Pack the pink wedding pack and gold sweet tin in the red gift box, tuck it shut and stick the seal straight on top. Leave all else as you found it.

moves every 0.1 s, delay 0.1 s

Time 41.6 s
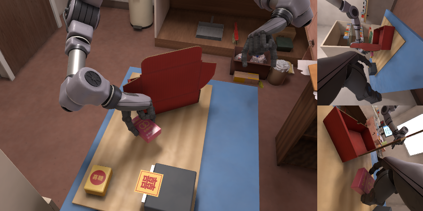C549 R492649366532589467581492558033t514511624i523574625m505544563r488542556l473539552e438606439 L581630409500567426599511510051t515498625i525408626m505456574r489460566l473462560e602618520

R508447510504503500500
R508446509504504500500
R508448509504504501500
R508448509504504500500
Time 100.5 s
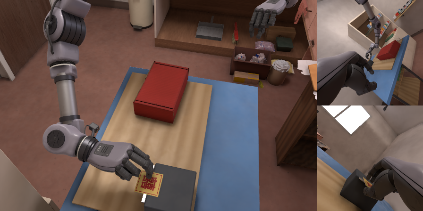C549 R492651326565570471569429484021t515529624i522565625m505565625r489540566l473538559e435601411 L590633454481585451574545550011t515472624i522435625m505457574r489460566l473462560e570618544

Rm500495500
Rt500505500i500496500m500494500
Rt500504500i500496500m500494500
Rt500504500i500496500m500494500
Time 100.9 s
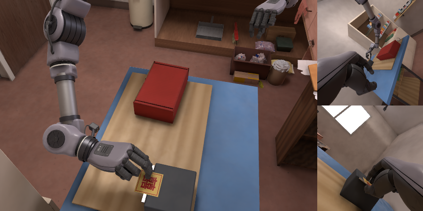C549 R492651326565570471569429484010t515535624i522561625m505558626r489540566l473538559e435601411 L590633454481585451574545550011t515472624i522435625m505457574r489460566l473462560e570618544

Rt500505500i500496500m500494500
Rt500505500i500496500m500495500
Rt500505500i500496500
Rt500501500i500496500m500499499
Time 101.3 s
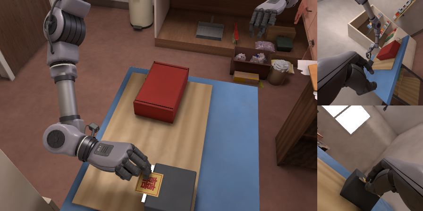C549 R492651326565570471569429484000t515539625i521556625m505553626r489540566l473538559e435601411 L590633454481585451574545550011t515472624i522435625m505457574r489460566l473462560e570618544

Ri500495500
Rt502517493i499494497m500490495r500500499l500500499
Rt505533483i499487493m500483490r500500497l500500497
R500500500500500502500t507543473i498481489m500477486
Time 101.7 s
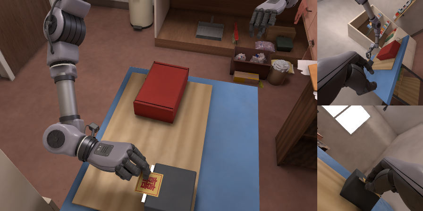C549 R492651326565570471569429484000t515540625i521553625m505552626r489540565l473538559e435601411 L590633454481585451574545550011t515472624i522435625m505457574r489460566l473462560e570618544

R500498501502500508500t507540475r500500497l500500498
R501496501504500513500r500500497l500500498
R501495500504500516500l500500498
R502494499504500517500r500500497l500500498
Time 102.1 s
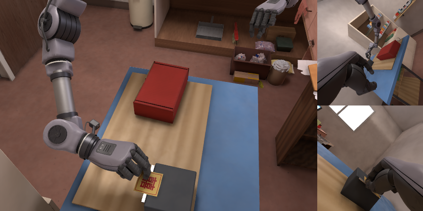C549 R492650326555579474578440482000t514543623i521553625m505552626r489540561l473538555e428598411 L590633454481585451574545550011t515472624i522435625m505457574r489460566l473462560e570618544

R503494499504500517500l500501498
R504495499504500516500r500501497l500501498
R504496500504500517500
R505496499504500516500r500501498l500501498
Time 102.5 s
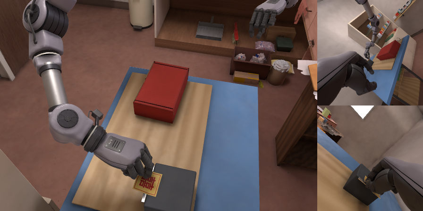C549 R492648326536590478589459480000t514543623i521553625m505552626r488541558l473539553e424593408 L590633454481585451574545550011t515472624i522435625m505457574r489460566l473462560e570618544

R504496499503500512500
R503495499502500508500
R503494500502500506500i498480489r500501499l500501499
R503493499501500505500
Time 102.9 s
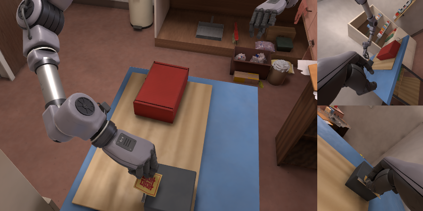C549 R493647325518597481595478478000t514544623i521553625m505551626r488542556l472540551e424589404 L590633454481585451574545550011t515472624i522435625m505457574r489460566l473462560e570618544

R501494499500500502500
R499494500500500497500
R496492502499500493500
R495488502497499490500
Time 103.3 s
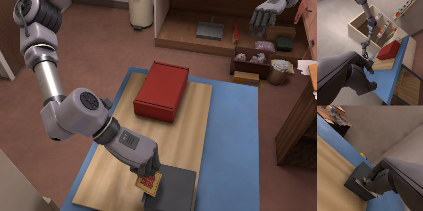C549 R494644325516597482595480478000t514544623i521553624m505551626r488543556l472540551e423587403 L590633454481585451574545550011t515472624i522435625m505457574r489460566l473462560e570618544

R494487501497499488500
R495487501497500488500
R496490501498501491500
R497495500499501495500
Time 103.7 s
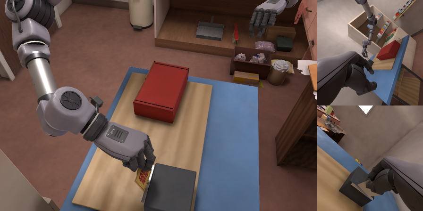C549 R492638326532592479591464479000t514544623i521553624m505551626r488543555l472540551e418585405 L590633454481585451574546550011t515472624i522435625m505457574r489460566l473462560e570618544

hold
R500499500
Rt508538476m500478485
R500500500
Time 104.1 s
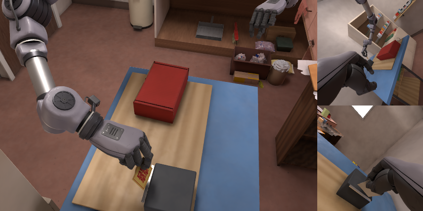C549 R492637326536591477589460479000t514544623i521553624m505551626r488543555l472540551e416584406 L590633454481585451574545550011t515472624i522435625m505457574r489460566l473462560e570618544

R501500501500499499500
R505499506500497499500
R510498513500495499500
R517497524501492498500
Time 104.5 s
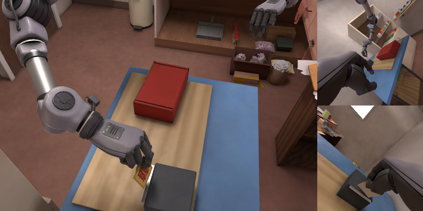C549 R492637327537590478589459481000t514544623i521553624m505551626r488543555l472540551e416584406 L590633454481585451574545550011t515472624i522435625m505457574r489460566l473462560e570618544

R524496533502488498500
R528495538502486497500
R530494540502485497500
R530494541502485497500
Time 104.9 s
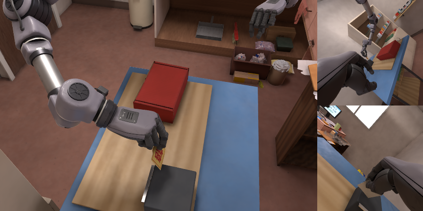C549 R504634342543589487590456497000t514544623i521553624m505551626r488543555l472540551e416587409 L590633454481585451574545550011t515472624i522435625m505457574r489460566l473462560e570618544

R530494540502485497500
R530494540502485497500
R531493541502485496500
R530494540502485496500
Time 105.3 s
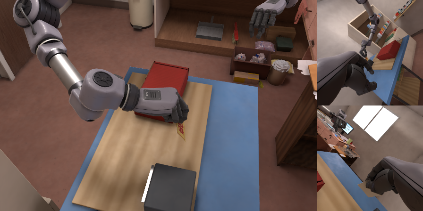C549 R515632358548588498587453513000t514544623i521553624m505551626r488543555l472540551e420591411 L590633454481585451574545550011t515472624i522435625m505457574r489460566l473462560e570618544

R530494539502485497500
R530494538502485497500
R527495535502487497500
R520496527502490498500
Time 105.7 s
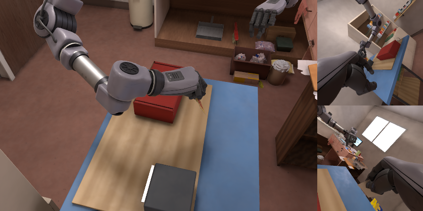C549 R530629378551585513579447533000t514544623i521553624m505551626r488543555l472540551e432603415 L590633454481585451574545550011t515472624i522435625m505457574r489460566l473462560e570618544

R513497517501493499500
R506499507
R502499502
R499500500501500500500
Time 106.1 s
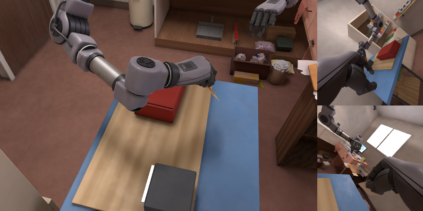C549 R535628385551584518575446538000t514544623i521553624m505551626r488543555l472540551e436605416 L590633454481585451574545550011t515472624i522435625m505457574r489460566l473462560e570618544

R499500500t508538477i498479489m500477485
hold
B500501496
B500503490
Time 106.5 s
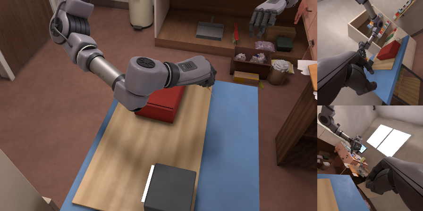C549 R535628385551584518575446538000t515543623i521553624m505551626r488543555l472540551e436605417 L590633454481585451574545550011t515472624i522435625m505457574r489460566l473462560e570618544

B501506483
B501508476
B502510469
B502512462
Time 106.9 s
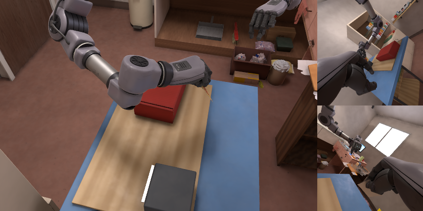C549 R531628385552584516577446534000t515543623i521553624m505551626r488543555l472540551e433605421 L589633451478585452576545547011t515472624i522435625m505457574r489460566l473462560e573618542

B502515457
B503517450
B503518445
B504520439
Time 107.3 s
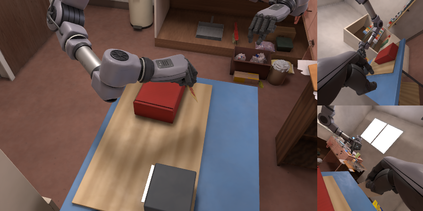C549 R518628385554584508581446522000t515543623i521553624m505551626r488543555l472540551e427605438 L586634442472585456582545535011t515472624i522435625m505457574r489460566l473462560e586618533

B504522434
B504523429
B505524425
B505525424
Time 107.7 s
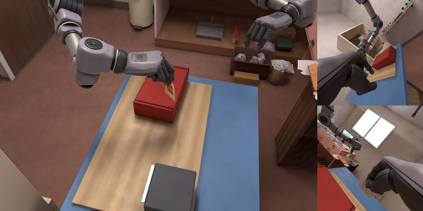C549 R504628388555584498584446508000t515543623i521553624m505551626r488543555l472540551e424605454 L581633432464585462587545520011t515472624i522435625m505457574r489460566l473462560e595618524

B505526421
B505527417
B506527418
B506528415
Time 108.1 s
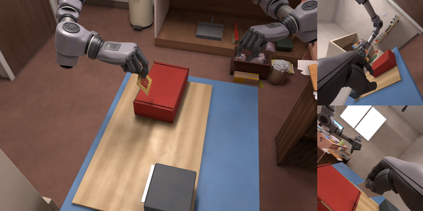C549 R487628397553584486583446488000t515543623i521553624m505551626r488543555l472540551e424605479 L572634421456585471589545499011t515472624i522435625m505457574r489460566l473462560e607618507

B506528417
B505528416
B505527418
B505526417
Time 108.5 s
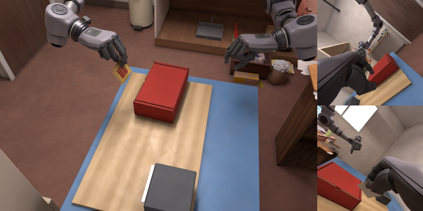C549 R469628411546584471576446465000t515543623i521553624m505551626r488543555l472540551e433605512 L557633411450585485585545474011t515472624i522435625m505457574r489460566l473462560e616618480

B506526421
B505525423
B505525425
B504523430
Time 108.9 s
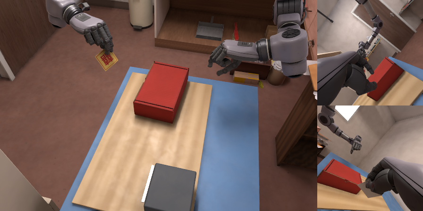C549 R458628425539584462567446449000t515543623i521553624m505551626r488543555l472540551e443605528 L544633406448585496578545456011t515472624i522435625m505457574r489460566l473462560e617618464

B504522434
B504520438
B504519443
B503517449
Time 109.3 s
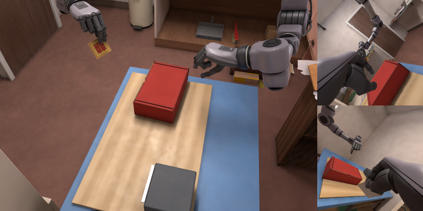C549 R451628440531584455555446437000t515543623i521553624m505551626r488543555l472540551e457605544 L532634404448585507567545441011t515472624i522435625m505457574r489460566l473462560e614618446

B502515454
B502512461
B502511467
Rt508537478 B501509475
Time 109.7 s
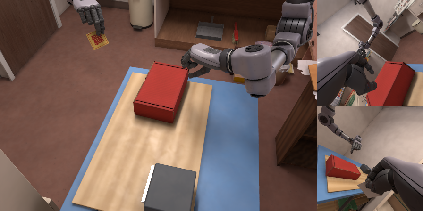C549 R448628452524584451546446430000t515543623i521553624m505551626r488543555l472540551e469605553 L523634404450585514558545433011t515472624i522435625m505457574r489460566l473462560e611618435

B501506481
B501503489
hold
hold
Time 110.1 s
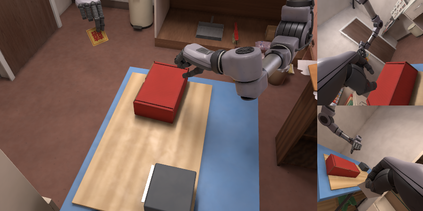C549 R447628456521584450542446427000t515543624i521553624m505551625r488543555l472540551e474605557 L519633405450585517554545429011t515472624i522435625m505457574r489460566l473462560e608618429

hold
hold
hold
R505501496500498500500 L500500500499502501500
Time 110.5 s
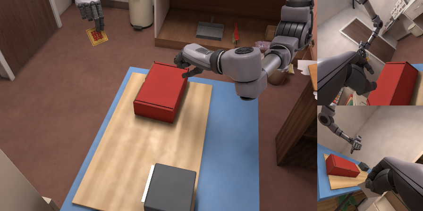C549 R447628456521584450542446427000t515543624i521553624m505551625r488543555l472540551e474605557 L519633405450585517554545429011t515472624i522435625m505457574r489460566l473462560e609618430

R513503491499495499500 L500501501497504503500
R523505483498492499500 L500502501495508505500
R532507477497489499500 L500503501493511506500
R536507473497487498500 L499503501492513507500
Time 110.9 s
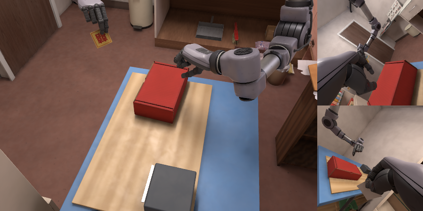C549 R455630451526583450547444432000t515543624i521553624m505551625r488543555l472540551e478611548 L519634405447583517545544423011t515472624i522435625m505457574r489460566l473462560e607618429

R539508471497485498500 L499503501492514508500
R539508471497485498500 L499504501492514507500
R540508471497486498500 L499504501491513507500
R540508471497486498500 L499504501491513508500
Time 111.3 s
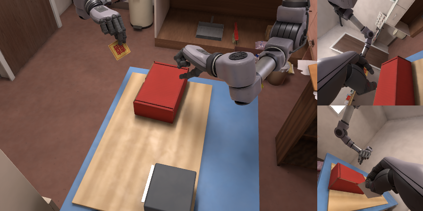C549 R470633441538580453558440445000t515543624i521553624m505551625r488543555l472540551e485616534 L519635406442580518526539412011t515472624i522435625m505457574r489460566l473462560e603618428

R539507471497486498500 L499504502492514508500
R538508471498485498500 L499504502492514507500
R538508471497485498500 L498503501492513507500
R537507472497487499500 L499504501492513507500
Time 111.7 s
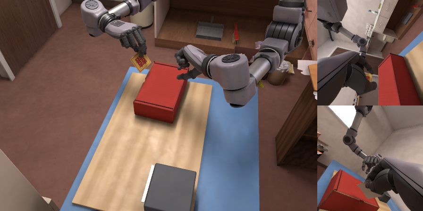C549 R490637427551576460567436463000t515543624i521553624m505551625r488543555l472540551e496618510 L518637407436574520500526404011t515472624i522435625m505457574r489460566l473462560e598617426

R535507475498488499500 L500503501493512507500
R526505481498491499500 L499502501495509505500
R517503487499494499500t506537478i498478488 L499502501496506503500
R507502495
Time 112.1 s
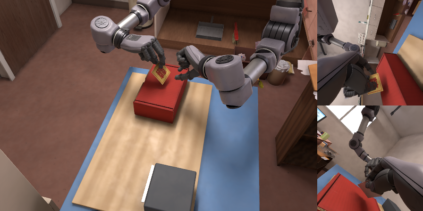C549 R503639418558574466571433476000t515543624i521553624m505551625r488543555l472540551e501616500 L517638407433571523484517403011t515472624i522435625m505457574r489460566l473462560e596617426

R502500499500499500500
hold
hold
R500505500499498498500 L500501499t500502500i500498500
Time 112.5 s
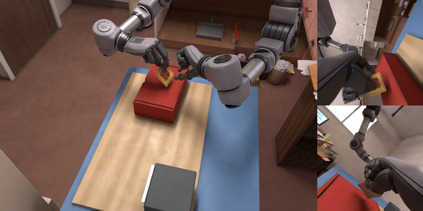C549 R505639416559574467571433478000t515543624i521553624m505551625r488543555l472540551e501616498 L517638407433571524482515403011t515472624i522435625m505457574r489460566l473462560e596617426

R501511500499497497500 L500502500
R502512499499496497500 L499504500
R501512499499496497500 L499506501
R496512501499498496500 L499508501
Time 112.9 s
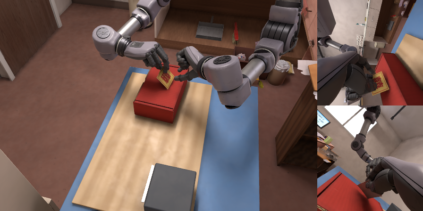C549 R506643416564571469569430482000t515543624i521553624m505551625r488543555l472540551e499614495 L517640407433571524482515403013t515473624i522434626m505457574r489460566l473462560e595617426

R492511503499499496500 L498509501
R492510503499500497500 L498508501
R494508501500500498500 L499507500
R496508501500500498500 L500505500
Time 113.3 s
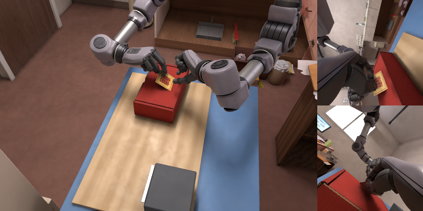C549 R503648417568567469565426484000t515543624i521553624m505551625r488543555l472540551e494612494 L516643407433570524482515403013t515473624i522433626m505457574r489460566l473462560e595617427

R497507501499500498500 L499503500
R498504501
R499501500 L500500500
hold
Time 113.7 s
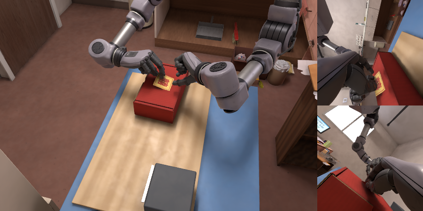C549 R502650417569565469564424485000t515543624i521553624m505551625r488543555l472540551e493611493 L516644407433571524482515403013t515473624i522433626m505457574r489460566l473462560e595617427

hold
L496503503
L491507505
L488509505
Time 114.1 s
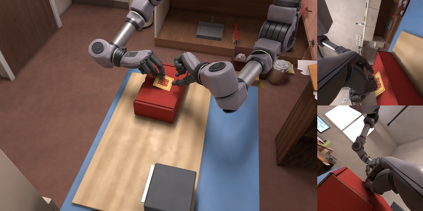C549 R502650417569565469564424485000t515543624i521553624m505551625r488543555l472540551e493611493 L515645408433571524482515403013t515473624i522433626m505457574r489460566l473462560e594617427

L489510503
L492510502
L494511502
L497510501
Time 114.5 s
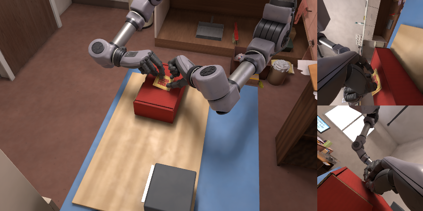C549 R502650417569565469564425485000t515543624i521553624m505551625r488543555l472540551e493612493 L511650410433571524482515403013t515473624i522433626m505457574r489460566l473462560e591617428

L500508500
L501508500
R499500500 L501508501
L501508501
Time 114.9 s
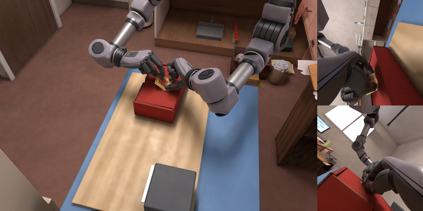C549 R502650417569565469564424485000t515543624i521552624m505551626r488543555l472540551e493611493 L510651410433570524482516403013t514473624i522433625m505457574r489460566l473462560e590617429

Lt502501500
hold
Li500501500
Rt504529486i499484492m500482489 Lt502500500
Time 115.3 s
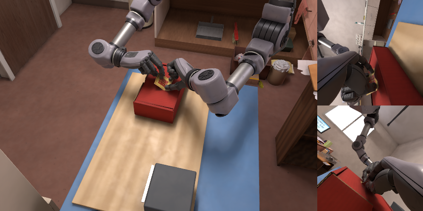C549 R502650417569565469564424485000t515543624i521552624m505551626r488543555l472540551e493611493 L510652410433570524482516403014t514473624i522433625m505457574r489460566l473462560e590617428

R500500500500500497500t501510497i500494498m500494497 L501508501t502493499i499507499m500500499r500500498l500500499
R500500500499500495500t500500499i500501500m500501500 Lt503486497i499513496m500500497r500500497l500500497
R500500499499500496500t500500499 Lt503481495i498519494r500500497
R501499499i500501500 Lt502490497i499516495m500500497r500500497l500500497
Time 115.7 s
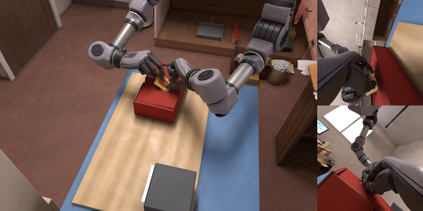C549 R502650417572561468560421486000t514541624i521553624m505553626r488543555l472540551e491610491 L510652410433570525481517403000t516461621i522435625m505456572r489460564l473462557e590617429

R502497499t500500499i500501500m500501500 Lt499513503i500498501m500500503r500500503l500500502
R502497499t500498500i500503500m500503500 Li500496502
Rt501493500i501507500m500509499r500499503l500499502 Li500495502m500500503r500500503
Rt500491501i501508501r500498506l501498505 Lt500507501
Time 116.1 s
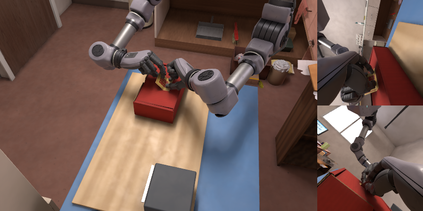C549 R503650417573561468560421486001t515539624i521555624m505555626r488543556l472540551e492611492 L510652410433570525482516403008t514469623i522434625m505457574r489460566l473462559e590617428

R499500501t500491501r500498508l501498506 Lt501506502
R498500501t500494500m500501500l500498505 Lt501506501
R497500502i500499500r500500504l500499504 Lt502506501
R495500502t499497500i500499500 Lt502506501
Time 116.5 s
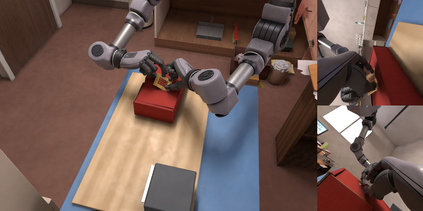C549 R503650417573561468560421486016t516531624i522562625m505562625r489540564l473537557e492611491 L510652409432570524482516403012t514472624i522432626m505457574r489460566l473462559e590617428

R493499503 Lt503506501
R492499503t499498501r500500501
R491499503 Li500501500
R490499504t498498501 Lt504506502
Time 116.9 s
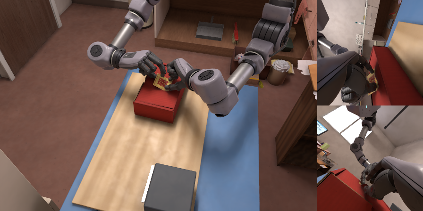C549 R501650417573560468560421486015t516531624i522561625m505561625r489540566l473537559e490610491 L510652409432570524482516403014t514473624i522432626m505457574r489460566l473462559e589617429

R488499504
R488499504t499500500
R489498504t500502499 Lt505506501
R487496504
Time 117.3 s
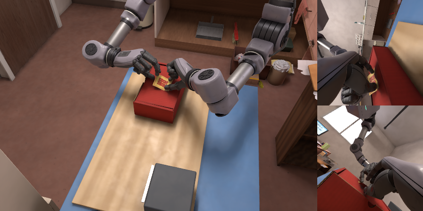C549 R496649419573561468560421486016t514531625i522561625m505561625r489540566l473537559e487609491 L510652410432570524482515403013t514473624i522433626m505457574r489460566l473462559e590617429

R485493501t501502500 L502504501
R484488499501500501500 L502500501i500501499
R483485497501500502500 L501497500t506505501
R483484496 L501494500
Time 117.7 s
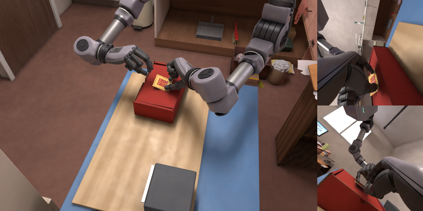C549 R489644418572562469561422485014t515532625i522561625m505561625r489540566l473537559e482607491 L510651410433570524482515403016t516476625i522434625m505457574r489460566l473462559e590618429

R483485496500500501500 L501495500
R484486497500500502500 Lt499499500i500500501
R490492498 Lt496496499
R497497499
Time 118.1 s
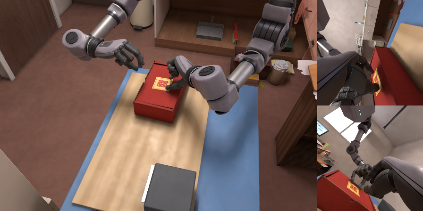C549 R482639417570564468563424485014t515533625i522561625m505561625r489540566l473537559e478604489 L510650410433571523482515403017t517477625i522433626m505457574r489460566l473462559e590618429

hold
Lt499498500
L499501500
L498507500
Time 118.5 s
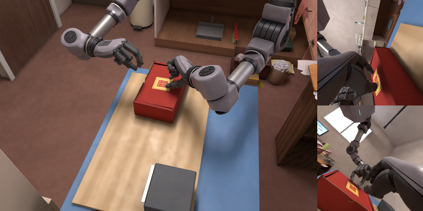C549 R483639417570564469563424485014t515533625i522561625m505561625r489540566l473537559e478604489 L510650410433571524482515403014t515474624i522434626m505457574r489460566l473462559e590618429

L497513500
L498510500
L499506501
L499501502t502502500
